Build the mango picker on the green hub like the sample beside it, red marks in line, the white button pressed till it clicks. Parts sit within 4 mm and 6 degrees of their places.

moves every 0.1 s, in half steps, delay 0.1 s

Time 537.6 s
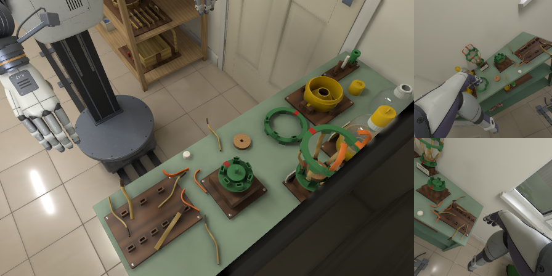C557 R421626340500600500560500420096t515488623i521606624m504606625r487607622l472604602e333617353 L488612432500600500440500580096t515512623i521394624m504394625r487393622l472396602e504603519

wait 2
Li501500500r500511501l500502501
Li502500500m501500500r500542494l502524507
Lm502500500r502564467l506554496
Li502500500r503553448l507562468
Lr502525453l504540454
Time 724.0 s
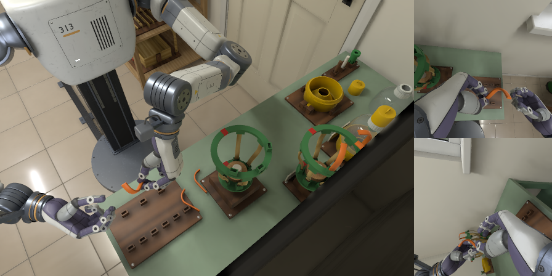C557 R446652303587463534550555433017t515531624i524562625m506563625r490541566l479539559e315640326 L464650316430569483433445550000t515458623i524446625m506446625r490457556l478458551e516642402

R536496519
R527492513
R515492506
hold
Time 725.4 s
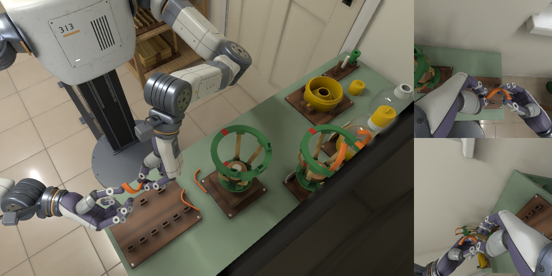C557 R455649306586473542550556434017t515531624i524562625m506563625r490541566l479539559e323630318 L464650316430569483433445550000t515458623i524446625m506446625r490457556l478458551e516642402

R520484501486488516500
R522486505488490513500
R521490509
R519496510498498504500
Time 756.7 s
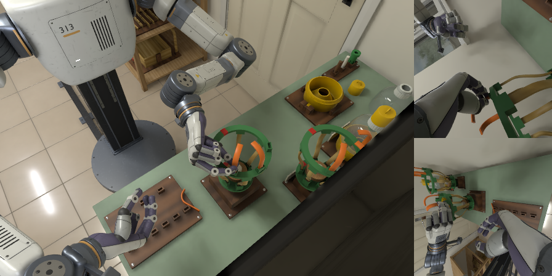C557 R466644304521503598550586487017t515531624i524563625m506563625r490540566l479540559e373623305 L514641321589517457544497590000t515458624i523446625m506446625r490458556l478458551e524659427

R502448498493500489500e490474499 Lt500501500i500499500m500499500
R502428498492500485500e488468498 Lt500503500i500497500m500497500
R502404498488500482500 Lt500504499i500495500m500495500
R502394496488502480500 Lt500510499i500490500m500491500r500500503l501502502
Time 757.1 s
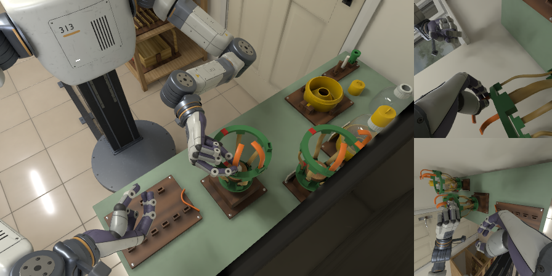C557 R466633303522506597556581483017t515531624i524563625m506563625r490540566l479540559e371617305 L514641321589517457544497590003t515462624i523443625m506444625r490458556l478458551e524659427

R505394493491504479500 L494498503t500509500r500501504l500501503
R508406487492508481500 L487496506t500506501i500497500m500497500r500502507l501502506
R510426483496510483500 L479488509t500501501r500500504
R510448481500512486500 L476478513498502498500t501498500i501500500r500501506l501501505
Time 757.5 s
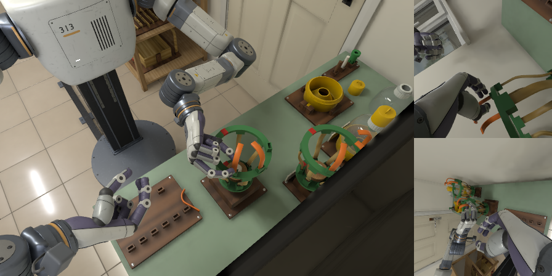C557 R468614301526509596565572475017t515531624i524563625m506563625r490540566l479540559e370611305 L512640322589517457544497590019t515470624i523436625m506437625r490459561l478460555e523659426

R510474483503510492500 L474472515497506494500t500499500i500501500r500501503l501501503
R508488485504508497500 L476474515495510489500r500501503l500500502
R507498493502504498500 L480484518492514483500i500501500l500500501
L484494518489520476500m500499500
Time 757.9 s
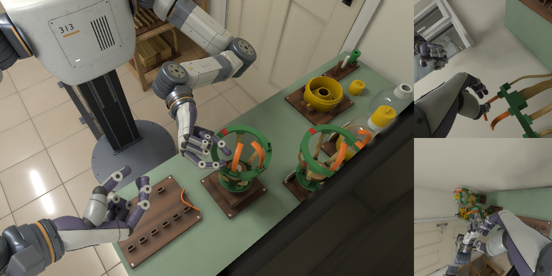C557 R469608299532507595567569472017t515531624i524563625m506563625r490540566l479540559e371611305 L507636324587513453547497588016t515469624i524437625m506438625r490460565l479461559e524658426

L485506520487524472500
L485510520486526470500
L485512520488526470500
L483510520488528470500
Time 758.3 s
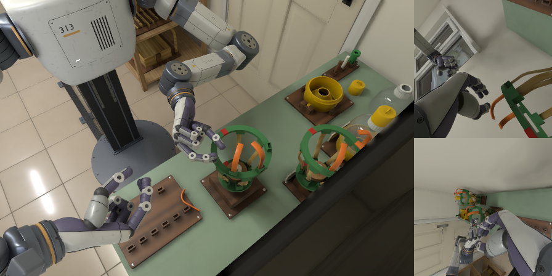C557 R470608298533506594568568472017t515531624i524563625m506563625r490540566l479540559e371611305 L504635328580494440559495580017t515469624i524437625m506437625r490460566l479461560e527659437

L483508520490526468500
L483510522490526466500
L481506524492526467500
L481506524494526467500
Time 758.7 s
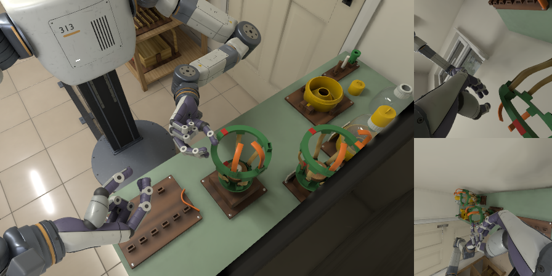C557 R470608298533506594568568472017t515531624i524563625m506563625r490540566l479540559e371611305 L499636332562471427572485568017t515469624i524437625m506437625r490460566l479461560e531658452

L481502522494524467500
L483502522494524465500
L483498520494524465500
L486496518497522463500
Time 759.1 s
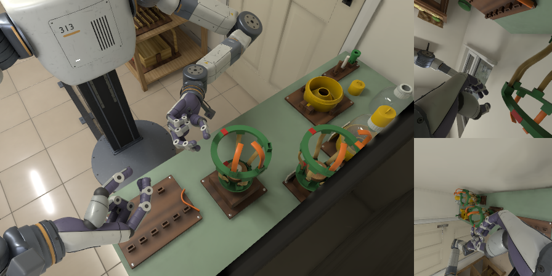C557 R470608298533506594568568472017t515531624i524563625m506563625r490540566l479540559e371611305 L495636336544458421577472557017t515469624i524437625m506437625r490460566l479461560e532656459

L486496516497520463500
L488496515497520463500
L489496511499520464500
L491494509499520464500
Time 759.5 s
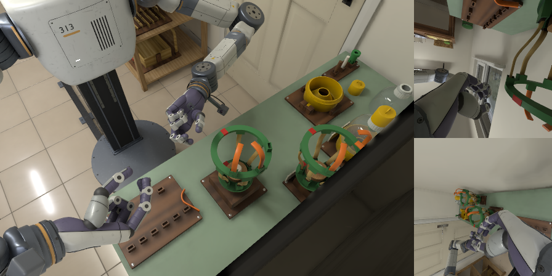C557 R470608298533506594568568472017t515531624i524563625m506563625r490540566l479540559e371611305 L491635339517447417575452546017t515469624i524437625m506437625r490460566l479461560e534651466

L491496507499520464500
L491498505501520462500
L494498503501518462500
L496496501501518462500
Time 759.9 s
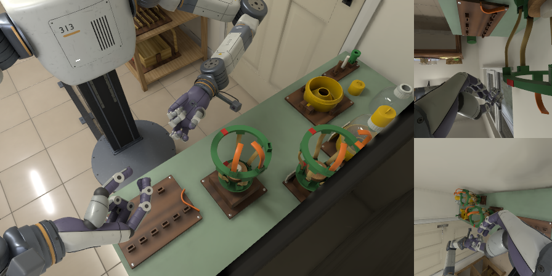C557 R470608298533506594567568472017t515531624i524563625m506563625r490540566l479540559e371611305 L488634341491445417565434536017t515469624i524437625m506437625r490460566l479461560e537643467

L496498501503518462500
L496496499503518462500
L496496499503516462500
L496498499503516462500e508466487
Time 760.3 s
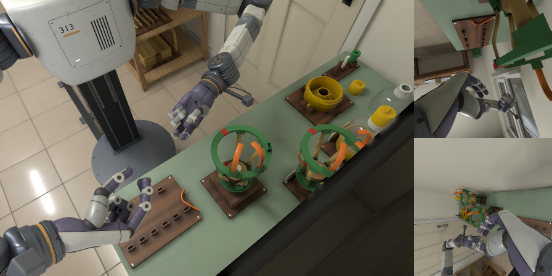C557 R470608298533506594568568472017t515531624i524563625m506563625r490540566l479540559e371611305 L487634341470451418552420529017t515469624i524437625m506437625r490460566l479461560e539637466

L496498499505516460500
L494496499505516460500
L494494499505516460500
L494496499505516460500
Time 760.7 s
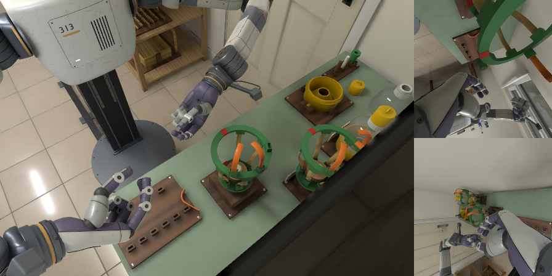C557 R470608298533506594568568472017t515531624i524563625m506563625r490540566l479540559e371611305 L485634341447465422529407522017t515469624i524437625m506437625r490460566l479461560e541628462

L494496499505516460500
L494496499507514463500
L492494499507514463500
L492494499507514461500
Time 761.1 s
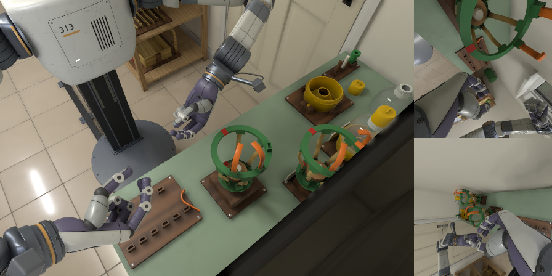C557 R470608298533506594567568472017t515531624i524563625m506563625r490540566l479540559e371611305 L483634341433484428505402517017t515469624i524437625m506437625r490460566l479461560e541621458

L492494497507514461500
L492494497507514461500
L492494499507514461500
L490494499507514461500
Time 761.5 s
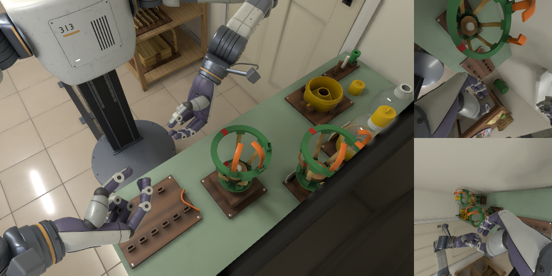C557 R470608298533506594568568472017t515531624i524563625m506563625r490540566l479540559e371611305 L481634341425504434483402513017t515469624i524437625m506437625r490460566l479461560e541616453

L490494499507514461500
L490494499507512461500
L490494499507512459500
L488496498507512459500
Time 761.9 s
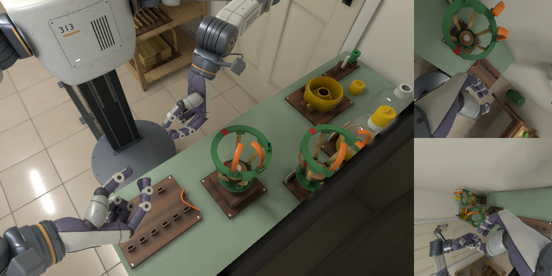C557 R470608298533506594568568472017t515531624i524563625m506563625r490540566l479540559e371611305 L480633341424528442459410512017t515469624i524437625m506437625r490460566l479461560e540609446

L488496496507512461500
L488498496509512461500e483452460
L491502495509510461500
L491508493511510461500
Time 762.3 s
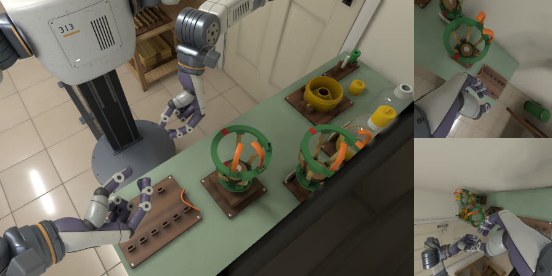C557 R470608298533506594567568472017t515531624i524563625m506563625r490540566l479540559e371611305 L478634341431554451434426512017t515469624i524437625m506437625r490460566l479461560e537598436

L491514491513508461500
L491522489515508462500
L494532485515506462500
L496538481517504462500
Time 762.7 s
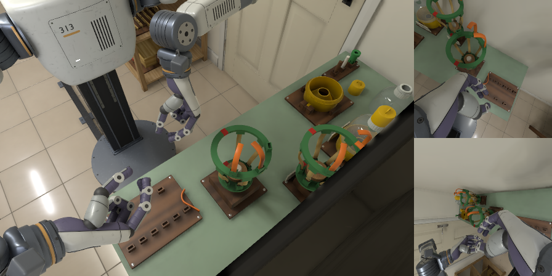C557 R470608298533506594568568472017t515531624i524563625m506563625r490540566l479540559e371611305 L477637340444572459419442511017t515469624i524437625m506437625r490460566l479461560e533593428

L499548480519502462500
L499556478523502465500
L501568476525500465500
L504576472525496465500
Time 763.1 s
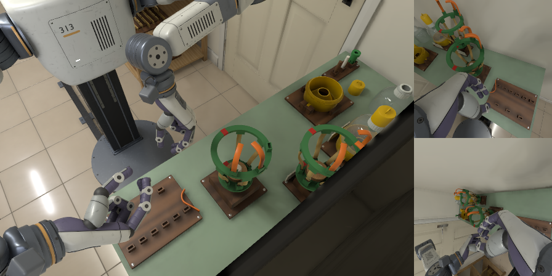C557 R470608298533506594568568472017t515531624i524563625m506563625r490540566l479540559e371611305 L477648336466590473406466506017t515469624i524437625m506437625r490460566l479461560e522589411

L504586470524492467500e436514415
L504594468524490471500e432526417
L506602469526486473500
L508606469524482473500
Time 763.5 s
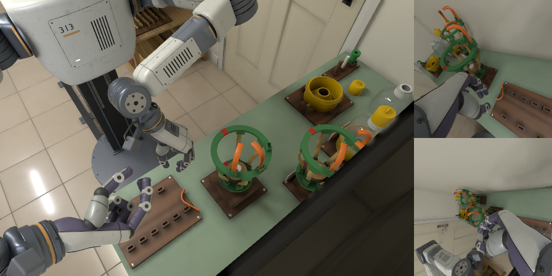C557 R470608298533506594568568472017t515531624i524563625m506563625r490540566l479540559e371611305 L479664331485598486401485499017t515469624i524437625m506437625r490460566l479461560e512592399

L508600471519484478500e438574434
L505592476514486482500e454586452
R500500500 L504574486509490489500e475584473
L503558494505494495500e490574487
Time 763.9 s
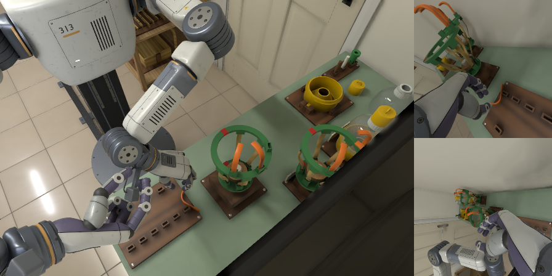C557 R470608298533506594568568472017t515531624i524563625m506563625r490540566l479540559e371611305 L481685326502600500401503486017t515469624i524437625m506437625r490460566l479461560e499610384

L502536498e502552498
L500522500e502530498
L500510500e500514500
Le500504498
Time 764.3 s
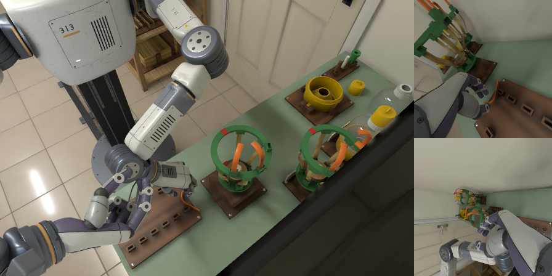C557 R470608298533506594567568472017t515531624i524563625m506563625r490540566l479540559e371611305 L481692326504600502401504484017t515469624i524437625m506437625r490460566l479461560e499617384

hold
hold
hold
Re500502500 L500506502e502512500
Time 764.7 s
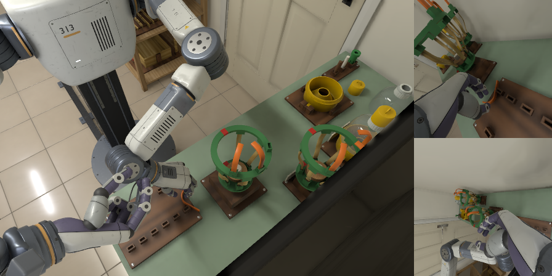C557 R470608298533506594567568472017t515531624i524563625m506563625r490540566l479540559e371611305 L481693325504600501401504484017t515469624i524437625m506437625r490460566l479461560e499618384

L500514502e504524502
L500524502e500530500
L502528500500502498500e500530502
L500526500e501530504
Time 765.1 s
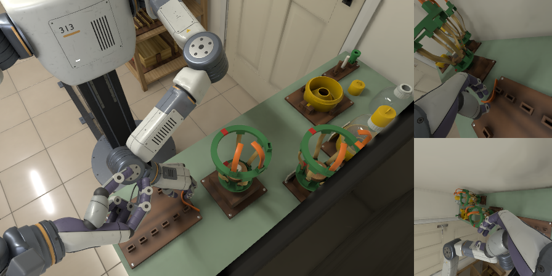C557 R470608298533506594567568472017t515531624i524563625m506563625r490540566l479540559e371611305 L481696326504600502401504485017t515469624i524437625m506437625r490460566l479461560e499623384

L500520500e501528504
L500514500e501524504
L502510500e500520502
hold
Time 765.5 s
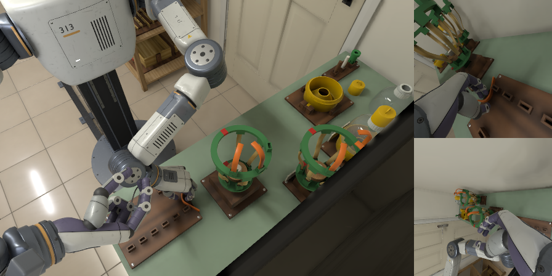C557 R470608298533506594568568472017t515531624i524563625m506563625r490540566l479540559e371611305 L481699326504600502401505485017t515469624i524437625m506437625r490460566l479461560e499627385

hold
hold
Lt500495500i500504500m500505500
hold
Li500505500m500505500
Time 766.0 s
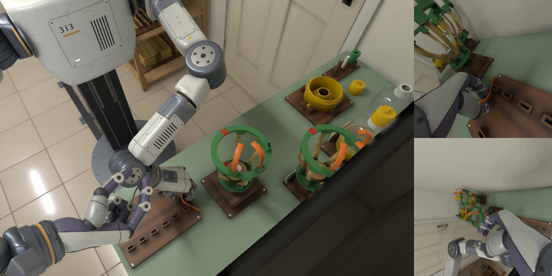C557 R470608298533506594568568472017t515531624i524563625m506563625r490540566l479540559e371611305 L481700326504600501401505485011t515467624i524440625m506440625r490460566l479461560e500628385

Lt500495500i500505500m500505500
Lt500495500i500505500m500505500
Lt500495500i500505500m500505500
Lt500494500i500502500m500505500
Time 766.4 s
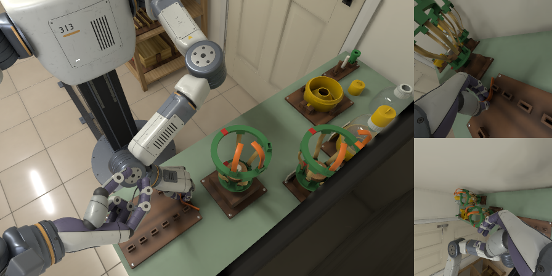C557 R470608298533506594568568472017t515531624i524563625m506563625r490540566l479540559e371611305 L481700326504600501401505485003t515463625i524444626m506446626r490460566l479461560e500628385

Lt503477491i497511496m499509495r500500499l500500499
Lt507457474i495521489m498519487r500500497l501500497
Lt511447456i493529482m498526479
Lt509451462i494527484m498525482r500500497
